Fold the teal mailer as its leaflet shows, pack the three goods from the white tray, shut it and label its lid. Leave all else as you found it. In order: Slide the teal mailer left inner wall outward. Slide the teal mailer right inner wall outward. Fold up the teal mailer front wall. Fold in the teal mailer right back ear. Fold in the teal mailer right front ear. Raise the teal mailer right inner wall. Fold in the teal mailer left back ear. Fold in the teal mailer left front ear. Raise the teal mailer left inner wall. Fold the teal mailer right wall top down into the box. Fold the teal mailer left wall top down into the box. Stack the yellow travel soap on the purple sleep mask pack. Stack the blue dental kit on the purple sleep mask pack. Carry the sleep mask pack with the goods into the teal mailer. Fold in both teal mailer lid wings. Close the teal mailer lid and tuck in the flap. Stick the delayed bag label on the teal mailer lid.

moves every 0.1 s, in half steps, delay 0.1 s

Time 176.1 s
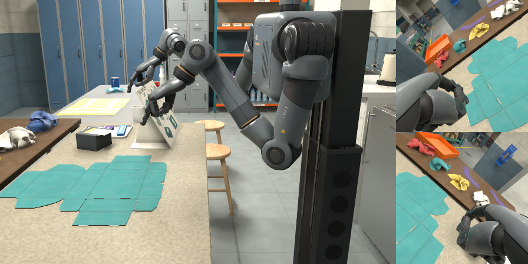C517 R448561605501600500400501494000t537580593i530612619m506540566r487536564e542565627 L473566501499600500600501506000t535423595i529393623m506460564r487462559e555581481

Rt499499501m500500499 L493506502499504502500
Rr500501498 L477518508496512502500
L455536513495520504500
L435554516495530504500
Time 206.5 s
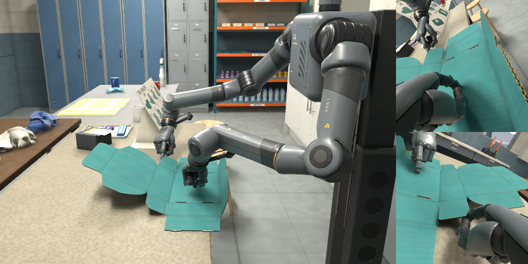C517 R472630599513597481450490414000t535578595i530610621m506540564r487537559e560560626 L497630517502600495534495406000t535423595i530390620m506460564r487462559e573574442

R566472485501502528500
R566480482501510528500
R565488474501518526500e619504525
R555490464501526516500i500501500 Li500503501
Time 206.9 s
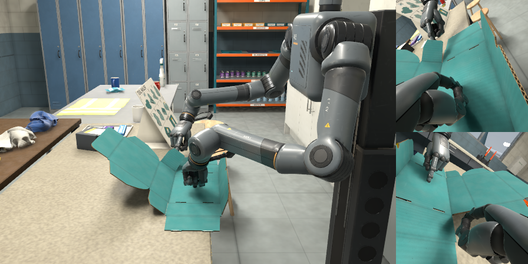C517 R486625595492598483446481418000t535578595i529609621m506540564r487537559e586562634 L497630517501600495534495406000t535423595i529390622m506460564r487462559e573574442

R539488455500532507500
R519486449499536502500
R503486447500536500500 Li500504501
R490490447500536500500
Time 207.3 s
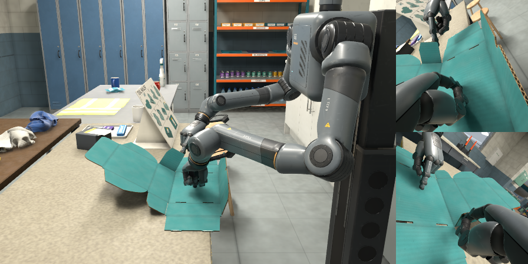C517 R492622586485598486430480432000t535578595i529610621m506540564r487537559e598565632 L497630517501600495534495406000t535423595i530390621m506460564r487462559e573574442

R480496447499538502500i500501499 Li500503501
R475504446500538500500 Li500503500
R473514447500538500500i500502499
R466530449500536500500 Li500504501
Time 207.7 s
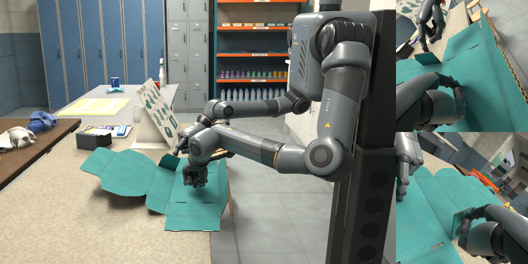C517 R487622573481598491412479458000t535578595i529610621m506540564r487537559e603578609 L497630517501600495534495406000t535423595i530389620m506460564r487462559e573574442

R462544451501530498500 Li499505502
R472536464501518498500e482516434 Li499506502
R486516485e491504478
R504490518500492500500e500494533
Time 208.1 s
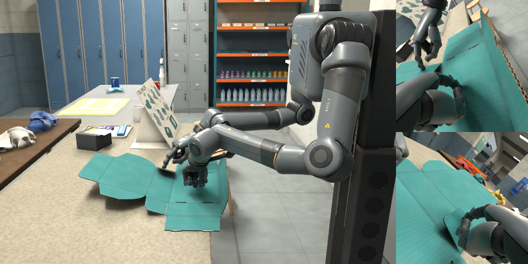C517 R482628565480598494406479471000t535578595i530611620m506540564r487537559e600582594 L497630517502600495534495406000t535423595i530389620m506460564r487462559e573574442

R516468545500480500500 Li499507502
R519462557501472498500
R514466558502470497500i500499500 L502514497i499507503
R509468557504468495500 Li499507503
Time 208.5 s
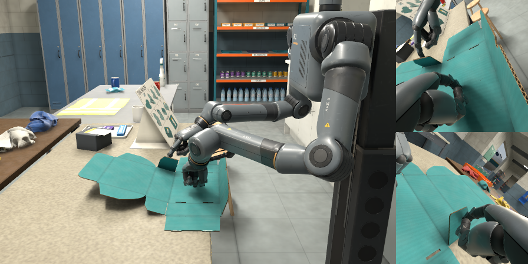C517 R486620576482598491413480455000t535578595i530611620m506540564r487537559e600576614 L497630517501600495534495406000t535423595i530390620m506460564r487462559e573574442

R508470556503468492500 Li499507503
R513472555506470489500 Li499506503
R520470553508472489500
R533474550508474489500
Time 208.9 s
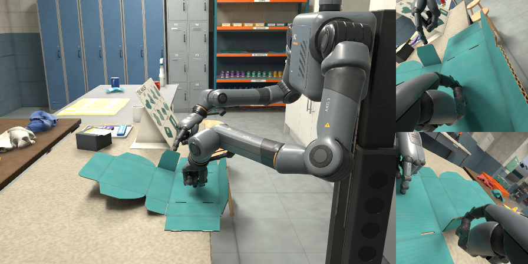C517 R489613588490599493424487436000t535578595i530610620m506540564r487537559e596564633 L497630517501600495534495406000t535423595i530390621m506460564r487462559e573574442

R544480548507476490500
R557490551507478490500e529456537 Li500505501
R567500551507480490500e543458530
R573504550508482493500e549458525
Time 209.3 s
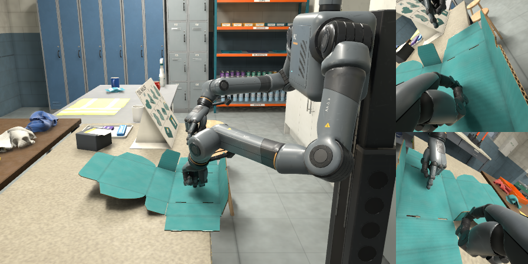C517 R502610599497600497436496423000t535578595i530610620m506540564r487537559e602554642 L497630517501600495534495406000t535423595i530390620m506460564r487462559e573574442

R572504547508482493500 Li499506502
R550504530504488495500
hold
hold
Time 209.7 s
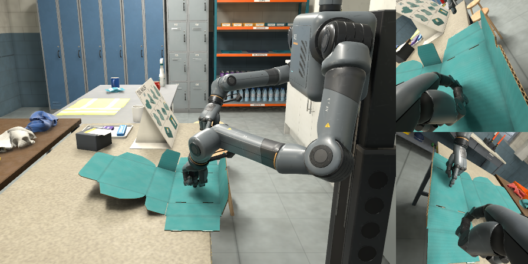C517 R513610606499600500443500418000t535577595i530610620m506540564r487537559e610547645 L497630517501600495534495406000t535423595i530390620m506460564r487462559e573574442

R496502502
R499504502
R523514502 Li499507503
R554528505501498498500
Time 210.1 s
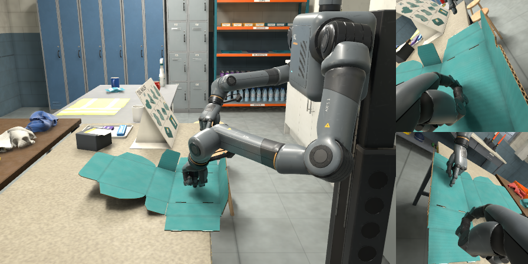C517 R515612606500600500443500418000t535578595i530610620m506540564r487537559e612547644 L497630517501600495534495406000t535423595i530390620m506460564r487462559e573574442

R570536507500496500500
R572538507
R570538503500498500500
R566538495 Li499506502
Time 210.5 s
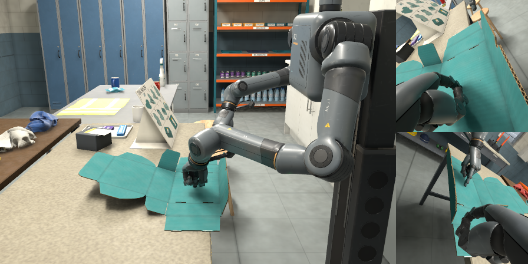C517 R529619607499600500444500417000t535577595i530610620m506540564r487537559e622544643 L497630517501600495534495406000t535423594i530390621m506460564r487462559e573574442

R549530475
R528520453
R494508448
R464498455
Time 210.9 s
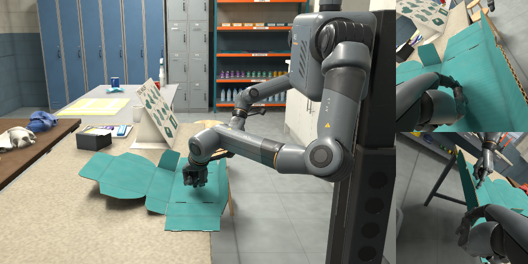C517 R538624599499600501445500417000t535577595i530610620m506540564r487537559e629545639 L497630517501600495534495406000t535423595i530390621m506460564r487462559e573574442

R440490470
R426488485 Li499507502
R425486483i500499501
R432486471
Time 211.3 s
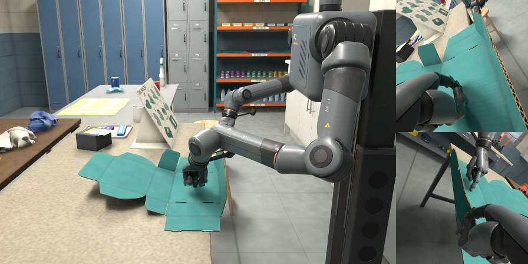C517 R523622594500600501445500416000t535577595i529609621m506540564r487537559e616552639 L497630517501600495534495406000t535423595i530390621m506460564r487462559e573574442

R455484451i500501500e456536485
R481484436e477534478
R512490431i500503499e502524477
R534498435e521516476
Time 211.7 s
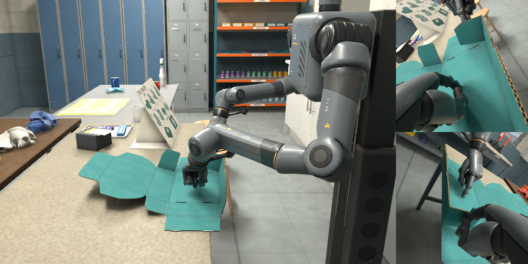C517 R519619581500600501445501417000t535577595i529608621m506540564r487537559e611559635 L497630517501600495534495406000t535423595i530390620m506460564r487462559e573574442

R549510442i500503499e536512475
R555522451i500503498e542508474
R538520469i500503499
R513508490i500502499
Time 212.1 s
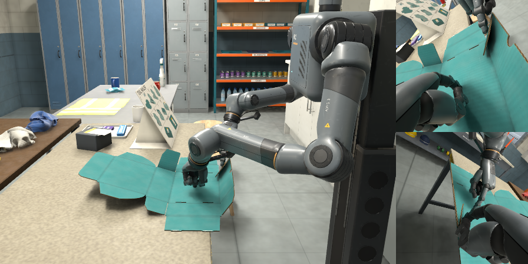C517 R528622571500600501445500417000t535577595i530610620m506540564r487537559e617561631 L497630517501600495534495406000t535423595i530390620m506460564r487462559e573574442

R486488522
R469466552497498500500
R467466568493498502500i500499500
R475480569488498506500i500498501
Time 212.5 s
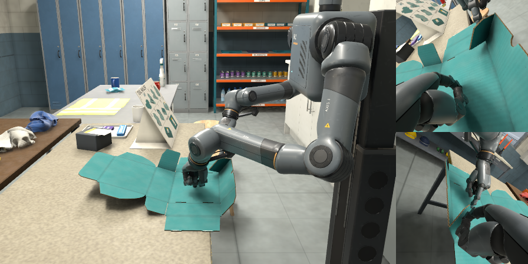C517 R524617580499600498445498416000t535577595i530612620m506540564r487537559e616556636 L497630517501600495534495406000t535423595i530390620m506460564r487462559e573574442

R485498566483496510500e514466521
R493512562478496513500e521476508
R501526556472500517500
R508534549471504518500
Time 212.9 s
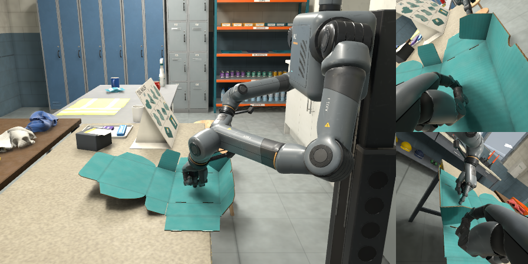C517 R522618593488598481448478417000t535577595i530610621m506540564r487537559e621551639 L497630517501600495534495406000t535423595i530390620m506460564r487462559e573574442

R516538542473508520500
R522540537473510520500
R524542531474512518500
R525544526477514518500
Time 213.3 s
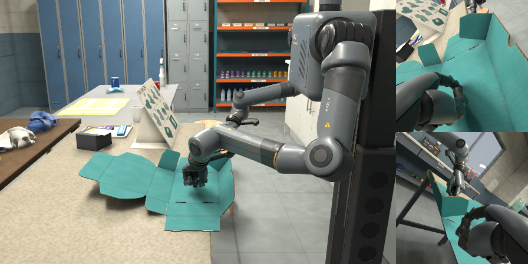C517 R526626600474590465447457427000t535577595i530610621m506540564r487537559e627554632 L497630517501600495534495406000t535423595i530390620m506460564r487462559e573574442

R523548520480518517500
R520550513481522516500
R518550506485524514500
R517552500488528513500
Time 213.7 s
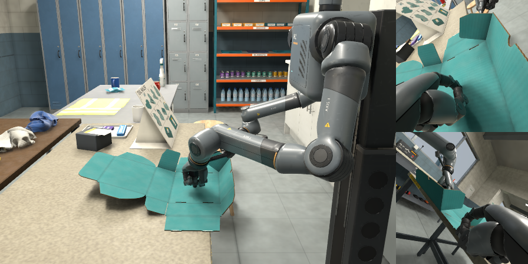C517 R532637604455578457444438445000t535577595i530610621m506540564r487537559e632564615 L497630517501600495534495406000t535423595i530390620m506460564r487462559e573574442

R516554499490532513500
R517552498490530513500
R510534497492520507500
R501514498
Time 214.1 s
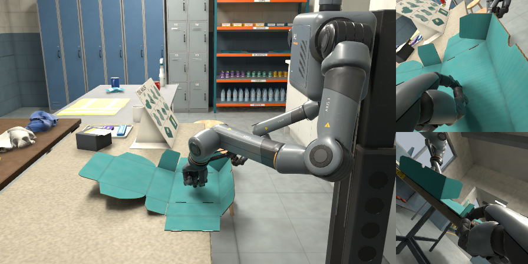C517 R535647603440571462440429463000t535577595i530610621m506540564r487537559e631570603 L497630517501600495534495406000t535423595i530390620m506460564r487462559e573574442

Li499507503
R500500500500500500500
hold
R497502500
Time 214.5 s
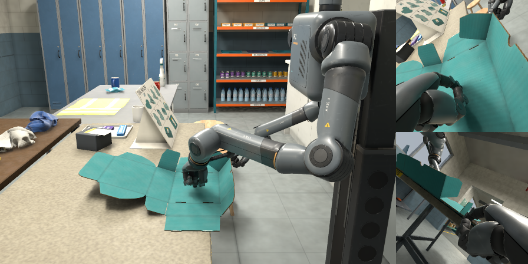C517 R535647603440571463440429463000t535577595i530610621m506540564r487537559e632570602 L497630517501600495534495406000t535423595i530390621m506460564r487462559e573574442

R484528498e477512508 Li499506502
R466556495
R448542496500498500500
R440508497501494498500
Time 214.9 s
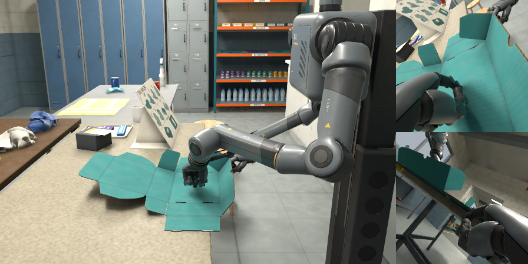C517 R528655602440570462440429463000t535577595i530610621m506540564r487537559e622575604 L497630517501600495534495406000t535423595i529390621m506460564r487462559e573574442

R449470494501484498500
R465440486500476500500
R476424479501470498500e508478546
R480422473502468497500e507474550 Li499506502
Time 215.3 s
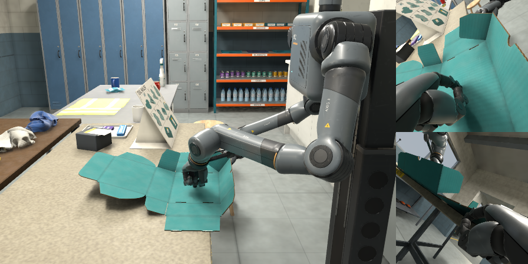C517 R520644599447571453447430453000t535577595i529609621m506540564r487537559e620573611 L497630517501600495534495406000t535423595i530390621m506460564r487462559e573574442

R479418482505470496500e501472556
R475414496508472493500 Li499506501
R477420498511474488500i500502499
R478430489517476488500
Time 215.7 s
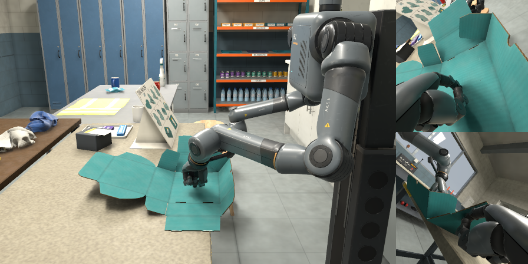C517 R516626597462577448455436438000t535577595i529608621m506540564r487537559e619566624 L497630517501600495534495406000t535423595i530390620m506460564r487462559e573574442

R482442474520478487500i500503498 Li499507502
R485452456522478487500i500504499 Li499506502
R488462443524480488500
R488468433524482488500i500503499 Li499506503
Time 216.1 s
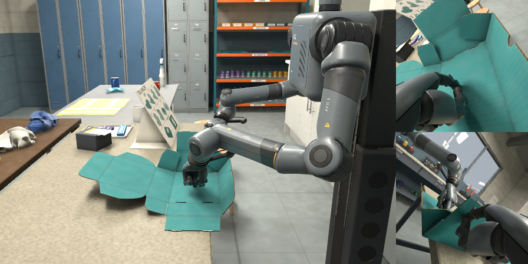C517 R513615589478588458461452421000t535577595i530610621m506540564r487537559e613559635 L497630517501600495534495406000t535423595i530390620m506460564r487462559e573574442

R488478426525484486500i500503499
R491486423527488488500 Li499508503
R494492445519494492500e461490515 Li499507503
R497496480507500498500i500503498e487494508
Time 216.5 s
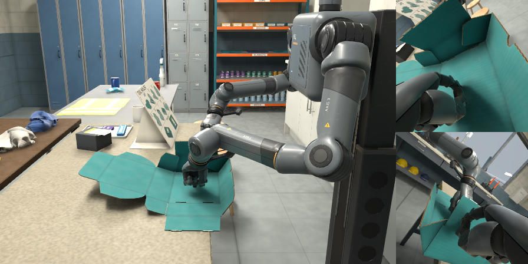C517 R511612575490596473466471411000t535577595i530611621m506540564r487537559e603556640 L497630517501600495534495406000t535423595i530390621m506460564r487462559e573574442

R502494524499504502500i500503498
R506488562493506502500
R505484576493506502500i500500499 Li499506502
R501480571496506502500
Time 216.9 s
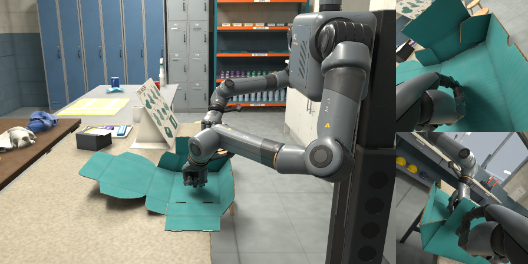C517 R512609585487595470463468413000t535577595i530612619m506540564r487537559e608552642 L497630517501600495534495406000t535423595i530390621m506460564r487462559e573574442

R497474553
R494466535501504498500
R488454513504504498500i500499501
R480446490508502496500i500498502
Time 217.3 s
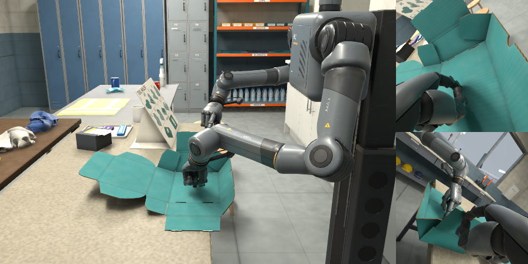C517 R511601593486595471460468414000t535577595i530611619m506540564r487537559e610547645 L497630517501600495534495406000t535423594i530390621m506460564r487462559e573574442

R472464454517500490500 Li499506501
R469494422528500486500
R466514409531500486500
R466526412528500489500 Li499507502
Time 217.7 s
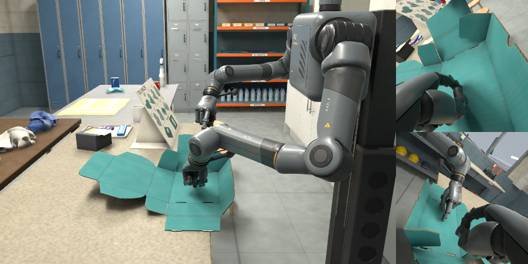C517 R505598579495599489458488410000t535577595i529610621m506540564r487537559e594546648 L497630517501600495534495406000t535423595i530390620m506460564r487462559e573574442

R468542423523500490500 Li499508503
R468558433518498493500
R471572446514496495500
R475584454510496497500
